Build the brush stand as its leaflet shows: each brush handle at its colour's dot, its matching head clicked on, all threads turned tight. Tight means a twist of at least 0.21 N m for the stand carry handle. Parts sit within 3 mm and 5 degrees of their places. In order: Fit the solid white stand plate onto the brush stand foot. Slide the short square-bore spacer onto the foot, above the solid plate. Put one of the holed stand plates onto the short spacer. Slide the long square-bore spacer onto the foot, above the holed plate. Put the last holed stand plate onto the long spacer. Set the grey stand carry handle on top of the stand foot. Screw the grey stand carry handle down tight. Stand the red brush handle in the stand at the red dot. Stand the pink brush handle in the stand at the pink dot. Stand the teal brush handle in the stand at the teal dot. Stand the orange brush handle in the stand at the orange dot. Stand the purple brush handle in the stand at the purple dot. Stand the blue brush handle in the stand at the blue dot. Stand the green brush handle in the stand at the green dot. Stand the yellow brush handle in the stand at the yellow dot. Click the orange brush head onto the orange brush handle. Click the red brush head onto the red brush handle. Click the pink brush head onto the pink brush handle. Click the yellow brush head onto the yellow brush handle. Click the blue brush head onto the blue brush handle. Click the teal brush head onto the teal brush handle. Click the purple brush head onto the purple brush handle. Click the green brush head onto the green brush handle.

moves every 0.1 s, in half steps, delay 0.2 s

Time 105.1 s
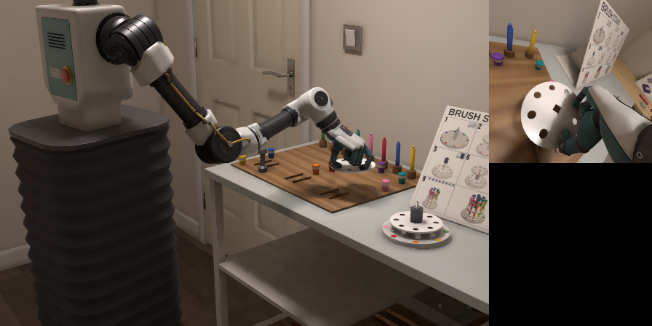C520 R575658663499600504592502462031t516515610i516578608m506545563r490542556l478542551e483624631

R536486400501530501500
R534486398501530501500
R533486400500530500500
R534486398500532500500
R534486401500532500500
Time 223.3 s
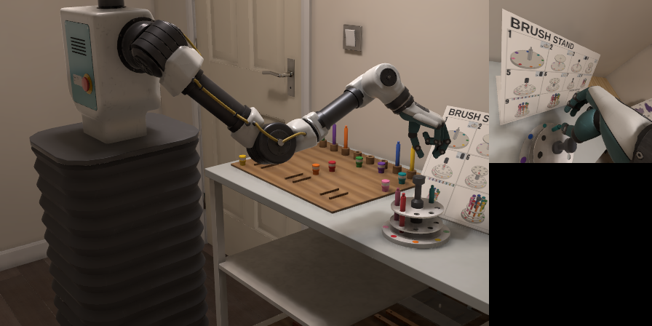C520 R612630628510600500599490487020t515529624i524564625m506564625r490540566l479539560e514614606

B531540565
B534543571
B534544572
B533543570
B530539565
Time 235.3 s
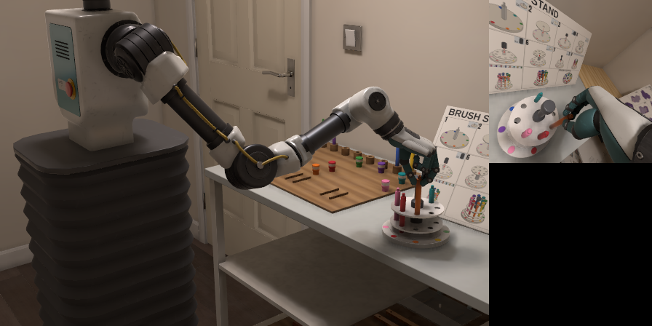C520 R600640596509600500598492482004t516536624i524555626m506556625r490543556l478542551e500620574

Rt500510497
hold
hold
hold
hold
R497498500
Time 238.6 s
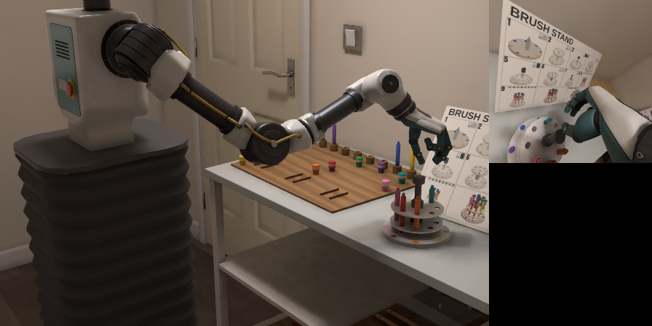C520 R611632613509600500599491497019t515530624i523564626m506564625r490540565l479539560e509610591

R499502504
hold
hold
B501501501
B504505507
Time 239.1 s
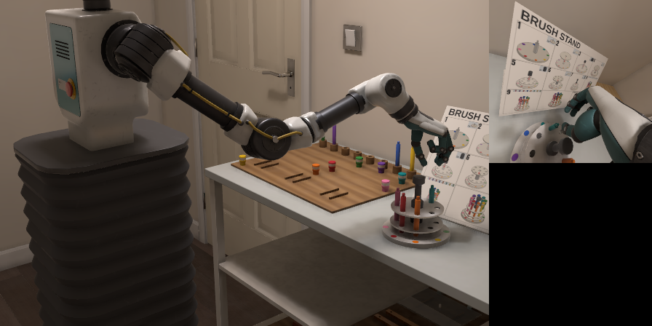C520 R613634615510599500599490499019t515530624i523564626m506564625r490540566l479539560e509609593

B511513519
B519522533
B527531546
R500500514497500500500 B532538556
B537545564
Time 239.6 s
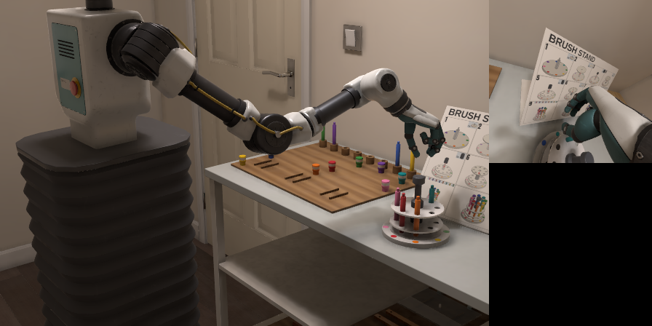C520 R612634644510599502599490508019t515530624i523564626m506564625r490540566l479539560e511610614

B539548569
B539549571
B538548570
B536545565
B533540558
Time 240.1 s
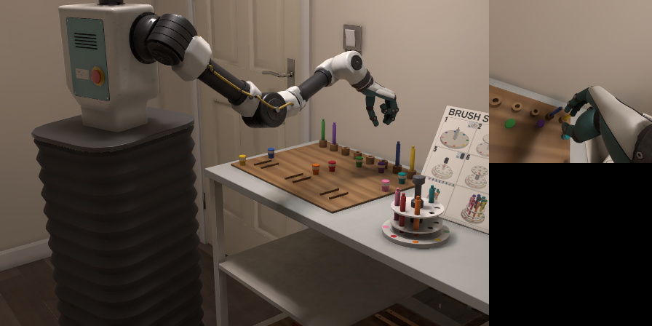C520 R598634728509600503594490534019t515530624i523564626m506564625r490540566l479539560e508610671

B528534550
B521526538
B514517526
B507507512
hold
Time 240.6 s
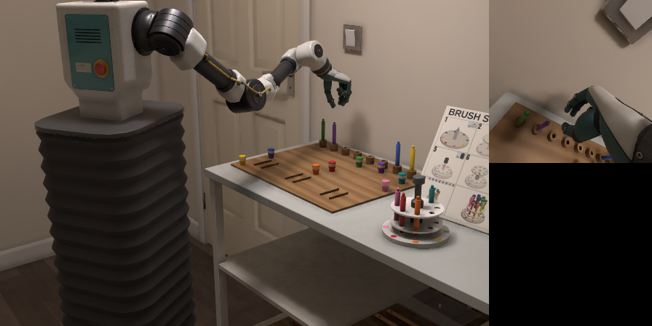C520 R576634779509599504587490549019t515530624i523564626m506564625r490540566l479539560e498610707

hold
hold
hold
hold
hold
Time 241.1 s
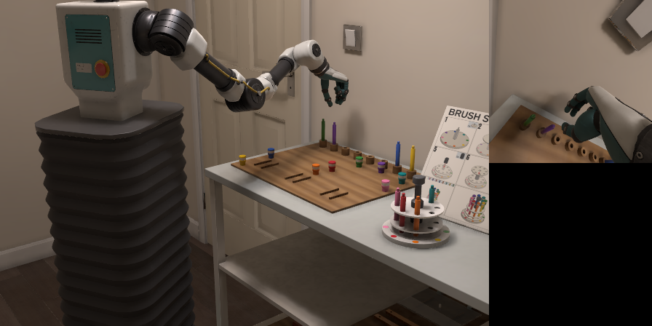C520 R577634779509599505586490549019t515530624i523564626m506564625r490540566l479539560e498609708

hold
hold
hold
R500512492t500498500i500501500m500502500
R501528487
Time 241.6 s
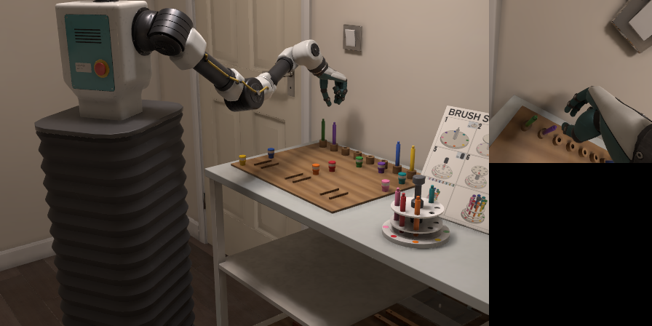C520 R576634780509599505586490549019t515530624i523564626m506564625r490540566l479539560e498610708

R499542490
R499546496501502499500
R496540499
R496526499
R497510500
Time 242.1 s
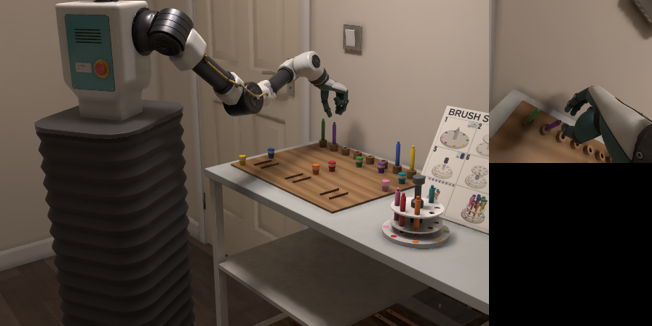C520 R577646778509599505587490549022t515528624i523565626m506566625r490540566l479539560e497613706

hold
hold
hold
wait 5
R499514499
R499530499
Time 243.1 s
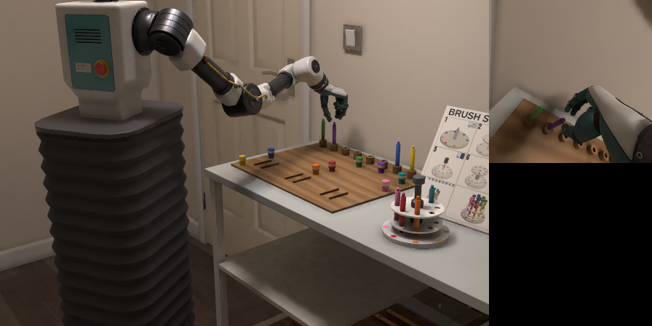C520 R577647778509599505587489549022t515528624i523565626m506566625r490540566l479539560e496613706

R497532500500498500500
R497524500
R497514497
hold
hold
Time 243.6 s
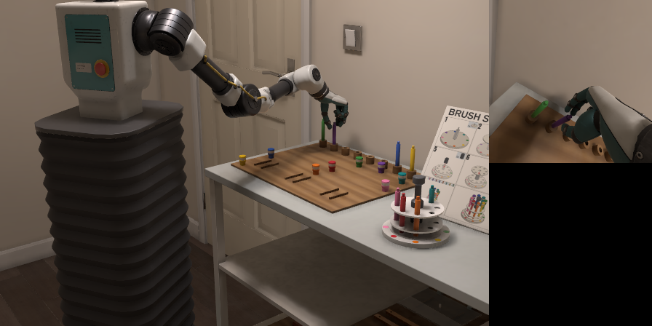C520 R577655778509599505586490549022t515528624i523565626m506566625r490540566l479539560e496614706

hold
R497496500t500505500i500494500m500496500
hold
Rt500505500i500494499m500496500
Rt500504500i500494499m500496500
Rt500504500i500495500m500496500
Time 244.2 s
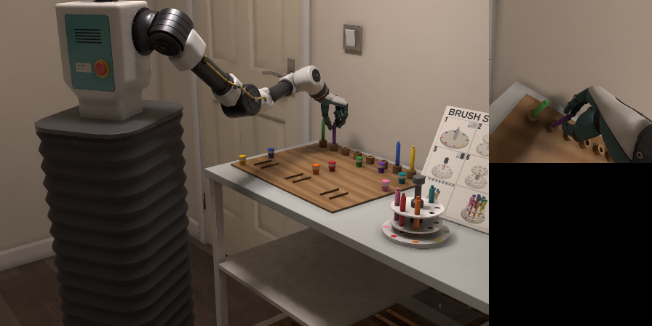C520 R577655778509599505586490549013t515533624i523559625m506562625r490540566l479539560e496614706

Rt500504500m500496500
Rt500499500i500501500m500496500
R497492497m500496500
R496474499m500495500
R497450497t501505499i500497500m500500499
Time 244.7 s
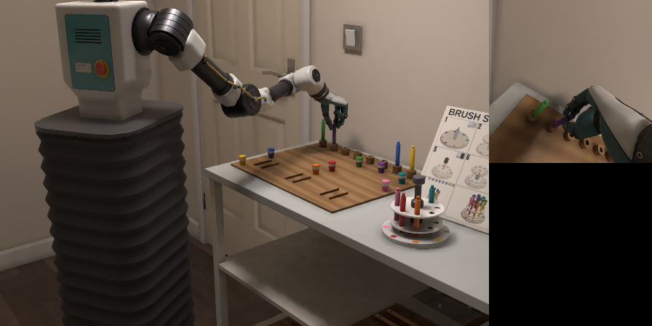C520 R577655778509599505586490549009t515533625i524557626m506557625r490540566l479539560e496614706

R499424496499496499500t501510498i499495499m500499499r500500498l500500498
R499414487499490499500t501508498i500496499m500500499r500500497l501500497
R499440473500482500500m500498499
R499474462500472503500t501506498i499496498m500497498r500500497l501501497
R499490456499468501500t501507498i499495498m500496498r500500497
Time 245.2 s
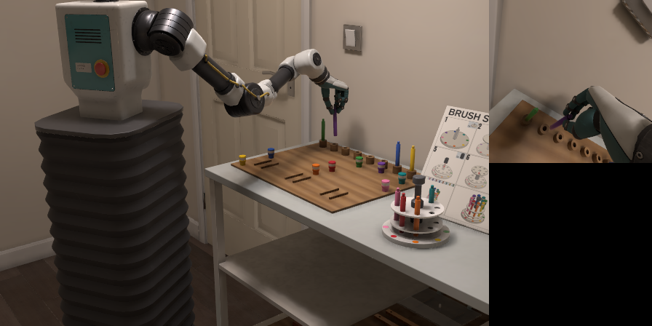C520 R577639776509599506582489556006t515536624i524557626m506556625r490540563l479539557e499613702

R497492458500468500500t501508497l500500498
R496496456500466500500t501509498r500500497l500500498
R497496458500466500500t501509497i498495498l500500498
R497496458501468501500t501510497i498494498r500501497l500501498
R497496458501470501500m499496498l500501498
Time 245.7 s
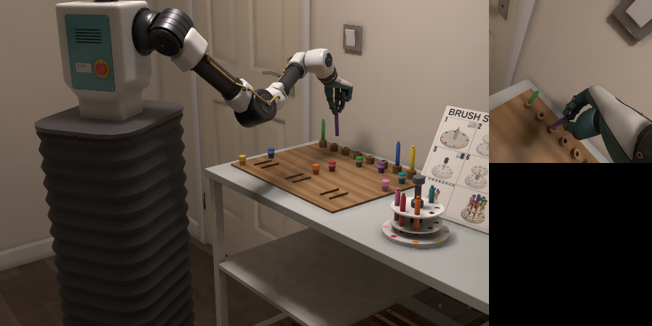C520 R577638764507599507561490578005t515536624i524556625m506556624r491540559l479540554e507615684

R497494463500472500500t501510497
R497494472500478500500r499501499l500501499
R496496484500488500500
hold
Rr500501499l500501499
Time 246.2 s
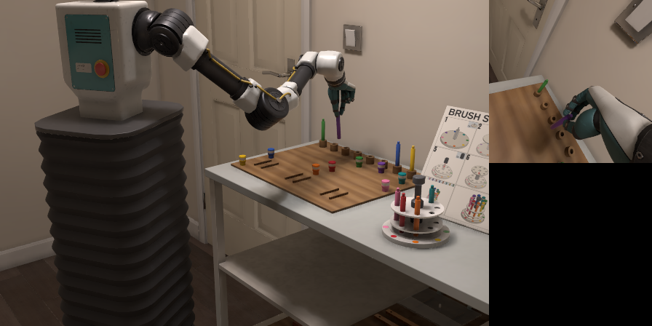C520 R576638756505599509543490590004t514536624i524556625m506555624r490541557l478541552e513612671

R499496499501500501500
hold
R499496499500500500500
hold
B498498497
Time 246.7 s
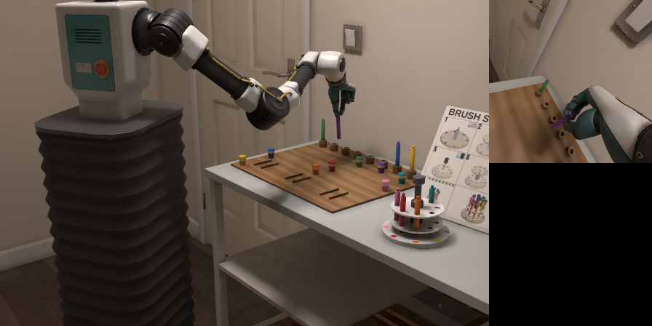C520 R576638756504599509542490590004t514536624i524556625m506555624r490542556l478542551e514611671

B494493491
B489488485
B484483479
B480479474
B477475470
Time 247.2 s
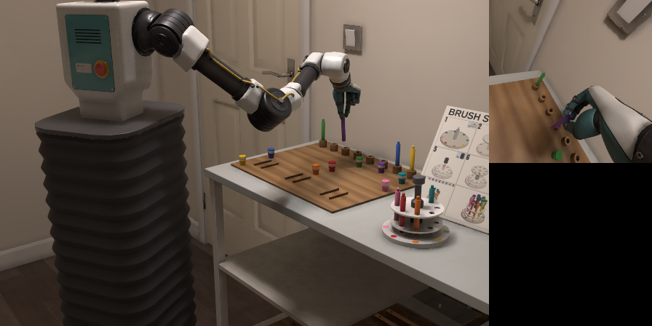C520 R582638743505599509546490588004t514536624i524556625m506555624r490542556l478542551e516611660

B475473466
B473472463
B471470461
B471470461
B472471462
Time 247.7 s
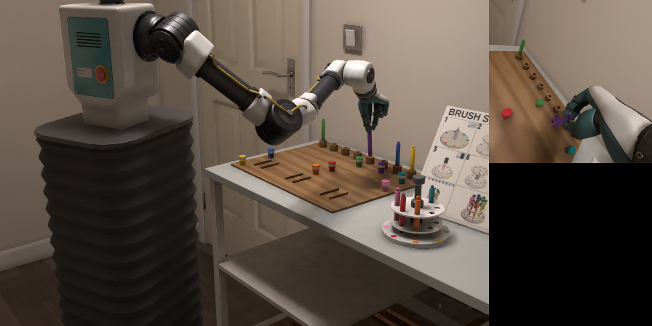C520 R596638700506599508557490581004t514536624i524556625m506555624r490542556l478542551e519611626

B472471464
B474473466
Ri499493498m500497499r500501500 B478476470
B481480474
B484483478
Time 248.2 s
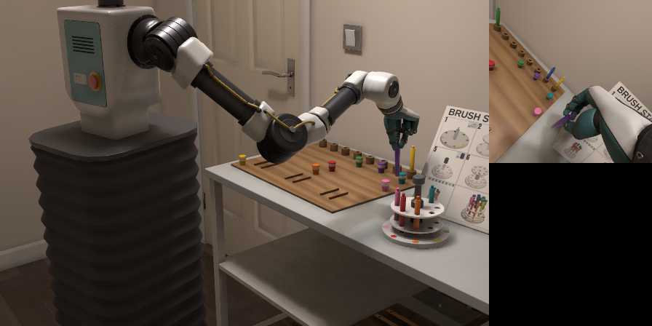C520 R604638654507599508568489573004t514536624i524556625m506555624r490542556l478542551e518611593

B489488484
B493492490
hold
hold
R499498501
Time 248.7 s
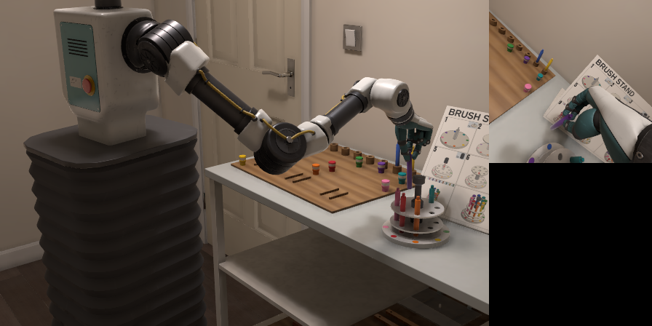C520 R605638636508599507572489569004t514536624i524556626m506555624r490543556l478542551e516611579

R496496493500492500500
R493494479501482501500
R489492466503474500500
R485490462503468500500
R483488463501466501500t503510497i498493497
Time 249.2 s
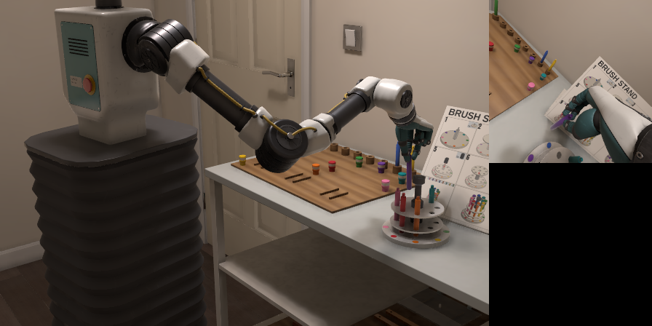C520 R604637633506599509563489577004t514536624i524556626m506555625r490543556l478542551e518608573

R485488465501464501500
R483490466503464500500
R483490466503466500500
R485490465501468501500
R486490469503470503500
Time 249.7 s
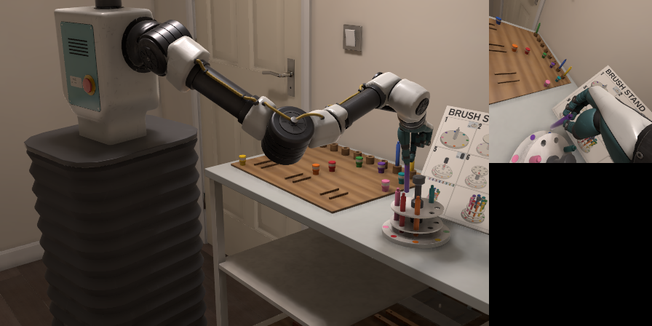C520 R600636623503599512535488593004t514536624i524556625m506555624r490543556l478542551e520598562

R490500479501478501500
R493508487500488500500
R494504497501494501500
R496498499
hold
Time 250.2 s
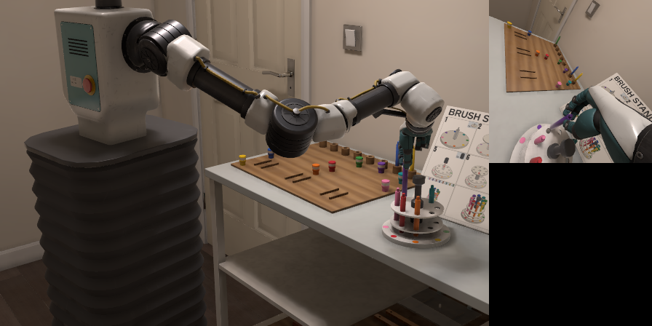C520 R598636618499599514518487597004t514536624i524556625m506555624r490543556l478542551e521595562

hold
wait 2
R497498500
R497498497
hold
hold
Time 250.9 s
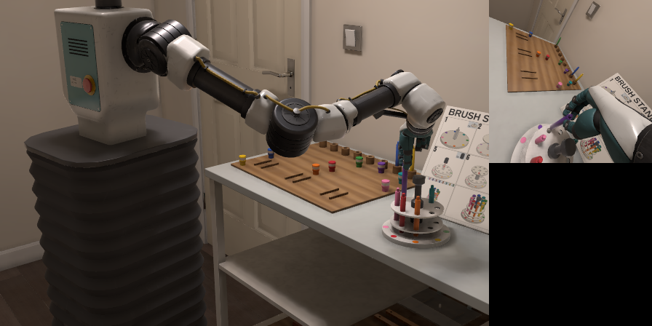C520 R598637618499599514518487597004t514536624i524556625m506555624r490543556l478542551e521595562

hold
hold
Ri498492497m501498500
hold
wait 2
R497496500499500499500
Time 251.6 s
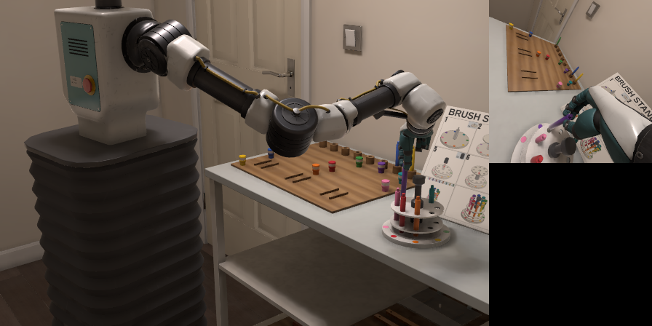C520 R598637618499599514518487597004t514536624i524556625m507556625r490543556l478542551e521595561

R497498500
R496500499496502499500
R494502500
R496502501499500499500
R496504501499500499500
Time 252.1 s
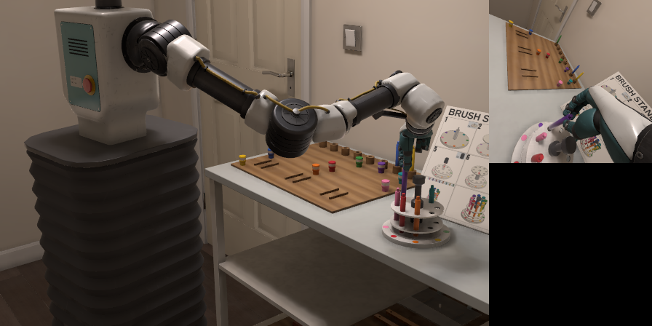C520 R598637617500599512519489598004t514536624i524556625m507556625r490543556l478542551e521595561

R497506500
R497506500
R497504500
hold
R496498501
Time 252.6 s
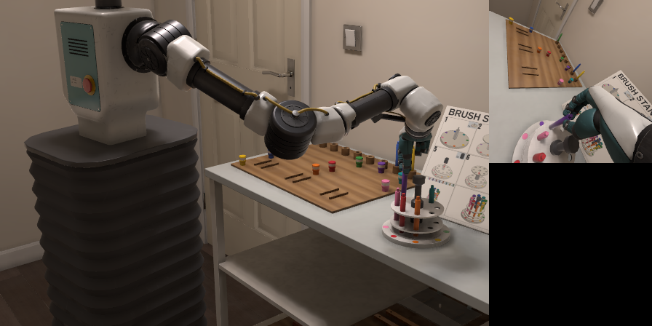C520 R598640617500599511519489598004t514536624i524556625m507556625r490543556l478542551e521596561

hold
Rt503510497m499497498
hold
R497498500
R497510500
R499526501
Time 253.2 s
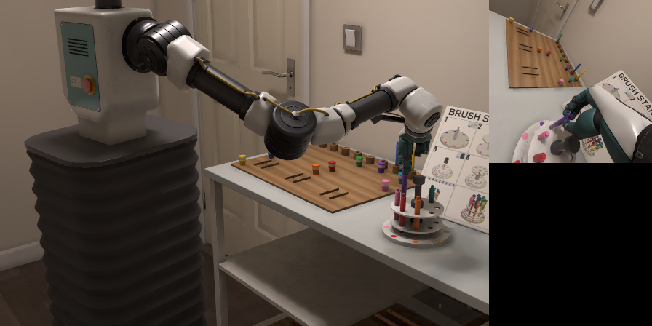C520 R598640617500599511519489598004t515536624i524556625m506555625r490543556l478542551e521596562

R499536501
R497538500
R496534501
R497528500
R497516500
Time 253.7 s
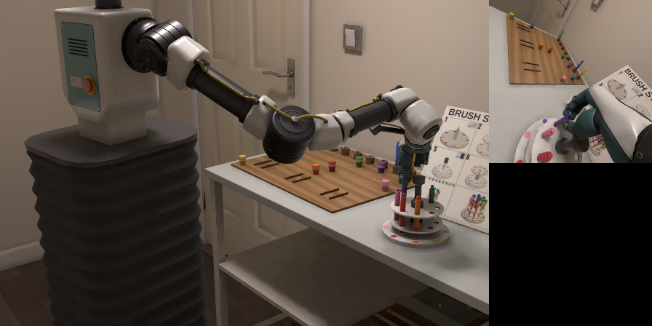C520 R598649617500599511518489598004t515536624i524556625m506555625r490543556l478542551e520600565

hold
hold
hold
hold
Rt503508498i498493498m500498500
Rt501503499i499497499m500499500
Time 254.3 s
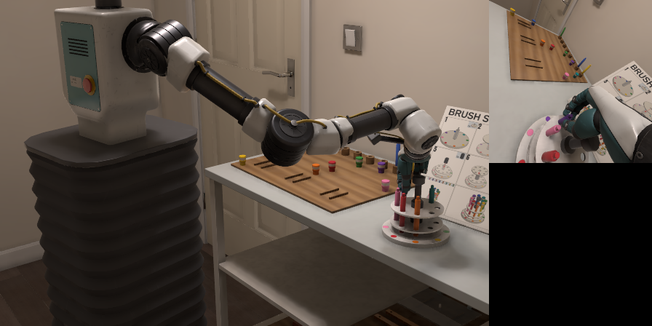C520 R598652617500599511519489598004t515536624i524556625m506555625r490543556l478542551e520601566

Rt500499500i500501500m500501500
Rt500497500i500503500m500503500
Rt500496500i500505500m500505500
R497492500t500494500i500507500m500508500r500500503l500499501
R496474501t500496500m500506500r500499504l501498505
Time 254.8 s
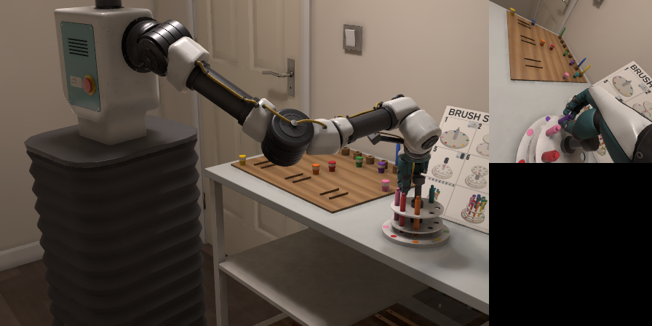C520 R598652617500599511519489598010t515533624i524559626m506558625r490543556l478542551e520601566

R497452506t500498500i500503500r500496505l500498504
R501436521500506500500r500498505l501498506
R507436544500516500500r500500504
R511462568499524499500r500501503l501499504
R515490589499530499500r500500502l500500502
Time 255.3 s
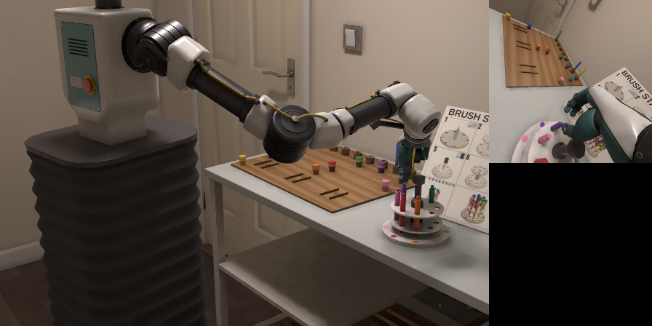C520 R599641622501599511524489596020t515529624i524564626m506564625r490540563l479539557e521599565

R517504596499532499500r500500502
R518506595500530497500r500499501
R515506583500528497500
R511504565499522499500
R503500537499512499500
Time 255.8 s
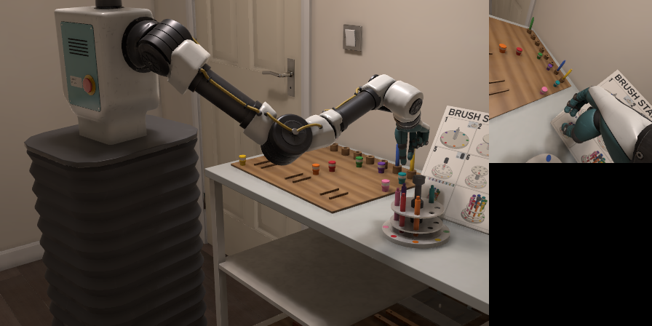C520 R605641646504599510549490586020t515529624i524564626m506564625r490540566l479539559e520609589

R499498513
hold
hold
hold
B505499505
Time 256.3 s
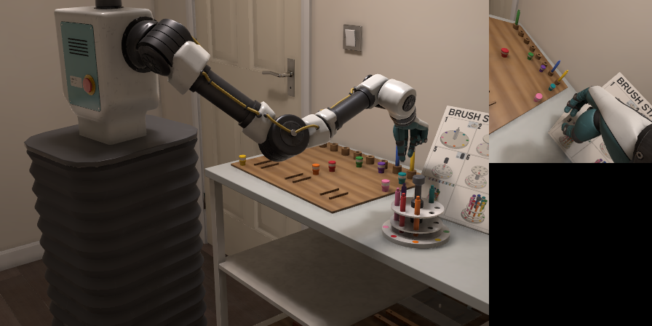C520 R606642650505599509554490584020t515529624i524564626m506564625r490540566l479539559e520610594

B515499514
B526500523
B533501530
B537501535
B538501535
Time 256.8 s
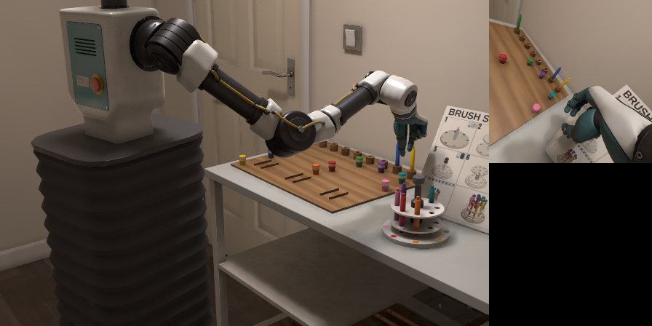C520 R611641669505599509548489587020t515529624i524564626m506564625r490540566l479539559e528610608

B535501532
B529501527
B519500519
B509500509
hold
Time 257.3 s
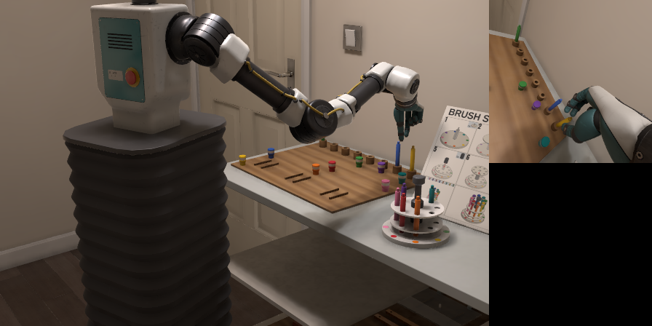C520 R617642703504600509539490592020t515529624i524564626m506564625r490540566l479539559e541611632

hold
hold
hold
hold
hold
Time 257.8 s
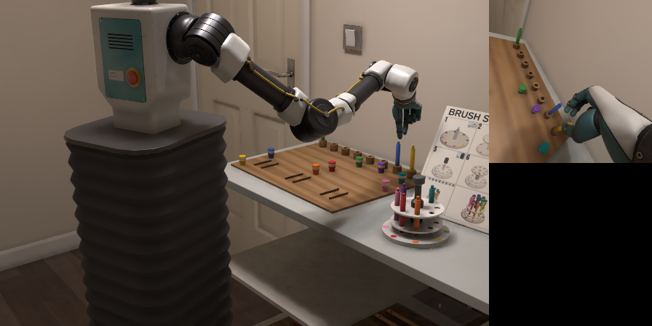C520 R616641703504599510538490592020t515529624i524564626m506564625r490540566l479539559e541610633

hold
hold
R497500514500506500500t500498500i500502500m500502500
R499506535500512500500
R500510548500516500500
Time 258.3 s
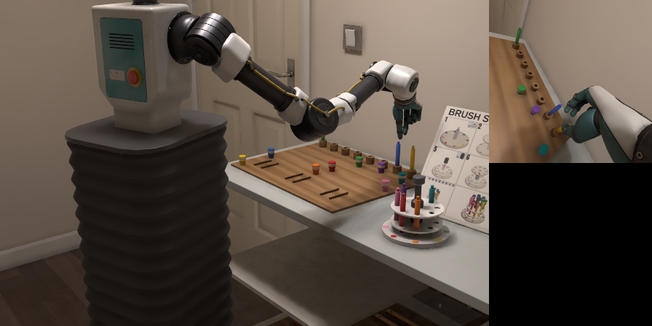C520 R617642704504599510540490591020t515529624i524564625m506564625r490540566l479539559e541610635

R501512550500516497500
R500516537500512497500
R499516518500508500500
R499506504
hold
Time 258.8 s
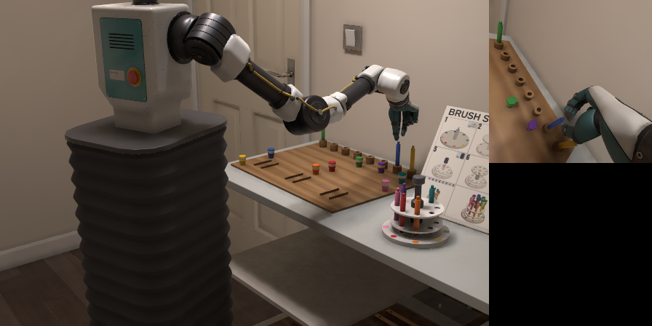C520 R617647715505599509550490586024t514527624i524566626m506566625r490540566l479539559e538610646

hold
hold
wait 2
R496496501
R497496503
hold
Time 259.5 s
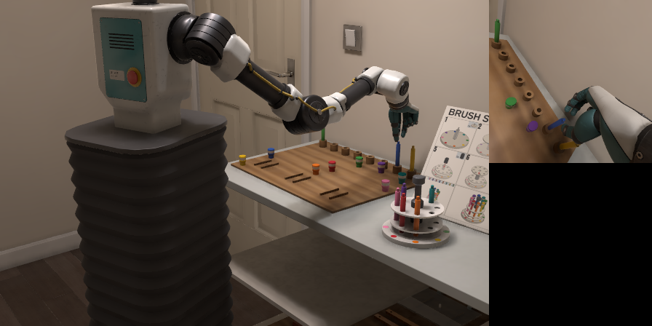C520 R617647715505599509551490586024t514527624i524566626m506566625r490540566l479539559e537611647

hold
hold
R497512497
R497528497500500497500
R499532499
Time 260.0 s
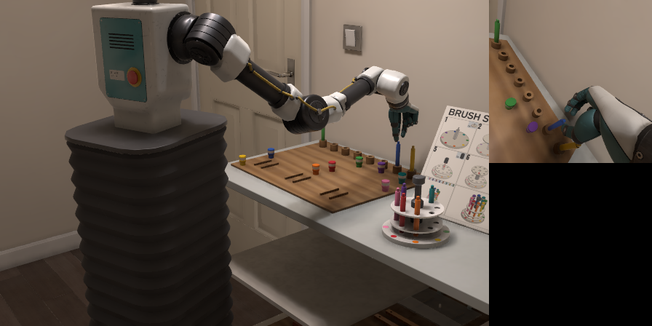C520 R618648715505599509551490586024t514527624i524566626m506566625r490540566l479539559e537610647

R499526499
R497512500
hold
hold
hold
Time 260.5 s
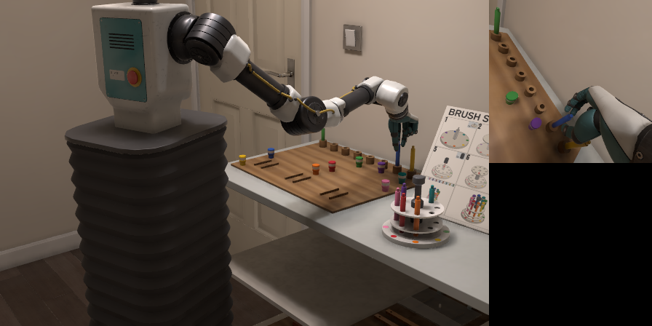C520 R618655715506599509550489586024t514527624i524566626m506566625r490540566l479539559e536611647

hold
Rt501506500i500494500m500496500
hold
Ri500494500m500495500
Rt500504500i500494500m500495500
Rt500504500i500494500m500495500
Rt500504500i500494500m500495500
Ri500493499m500495500
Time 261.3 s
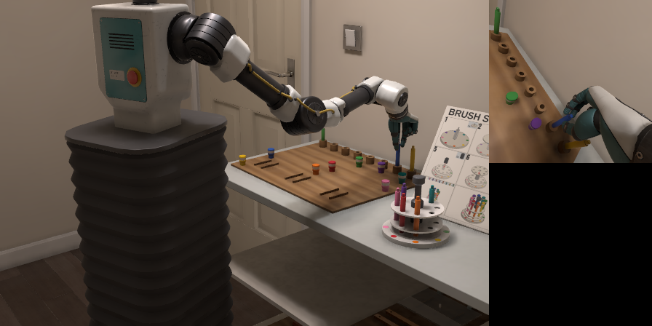C520 R618655715506599509550489586010t515534624i524558626m506560625r490540566l479539559e536611647

R497494500t500502499i499498499m500500499
R497476500t500507498i499497499m500499499
R497452500t501512496i498497498m500497498r500500497l501500497
R497426497t502513496i499494498m500495498
R497412497t502511496r500500497
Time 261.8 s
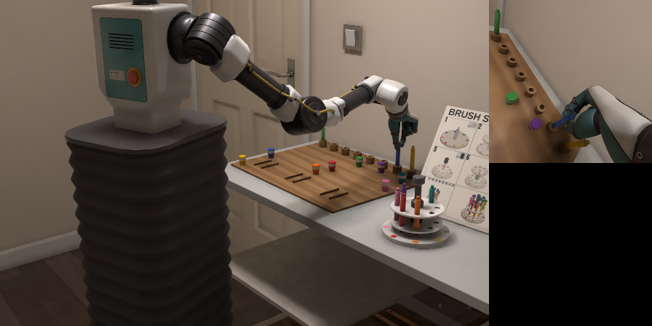C520 R618652716506599509550489586005t515536624i524555626m506558625r490540566l479539559e537611647

R493406499500502500500i499493498m500494498r500500497l501500497
R489408500500506500500
R489418500500508500500t501510497m500494497r500500497
R487434499500508500500r500500497l500500498
R490462499501506501500
